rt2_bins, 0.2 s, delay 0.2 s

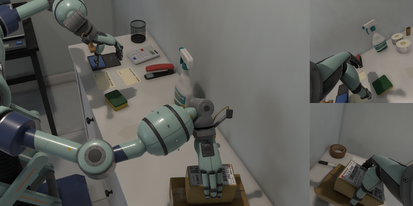R 639 -529 165, 12 -4 -99, -30 -95 0, 96, tips 15 -11 123, 21 103 125, 4 103 125, -13 104 122. L 495 74 220, 0 0 -100, -99 -17 0, 84, tips 15 3 124, 21 -96 125, 4 -96 126, -12 -97 121. Camera 245 -1014 1012, 28 68 -68, 93 -37 2

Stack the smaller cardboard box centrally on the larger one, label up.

0 127 128 152 128 128 128 0 128 128 128 128 128 128 128 128 128 128 128 128 128 128 128 128 128 128 31 128 128 128 128 128 128 128 128 128 128 128 128
